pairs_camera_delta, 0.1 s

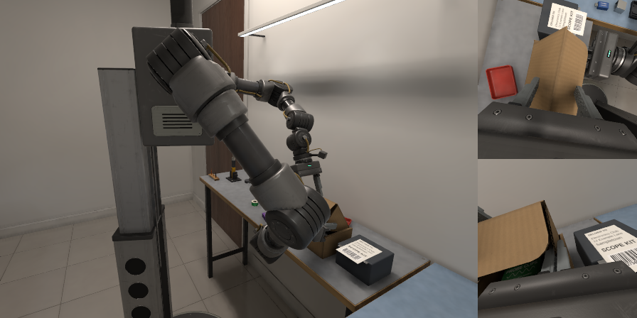R 314 223 846, 89 9 44, 40 30 -87, 2. L 267 133 917, 20 97 -14, -88 11 -46, 69. Base. Camera 543, 1 -97 -26

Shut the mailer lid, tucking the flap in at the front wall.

R: position x=+0 y=-1 z=+0 rotation rx=+0.0 ry=+0.1 rz=+0.0 grip=-2 | L: position x=+2 y=+8 z=+4 rotation rx=+0.3 ry=+0.0 rz=-0.3
